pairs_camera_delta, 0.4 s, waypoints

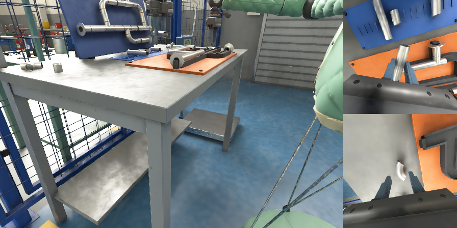R 244 -438 1123, -1 90 43, -53 36 -77, 46. L -52 -369 852, -1 90 43, 84 -23 50, 24. Camera 943, 1 -90 -43

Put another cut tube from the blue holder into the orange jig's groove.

R: position x=+0 y=+0 z=+0 | L: position x=+134 y=+1 z=+2 rotation rx=-0.6 ry=+25.7 rz=+11.9 grip=-24
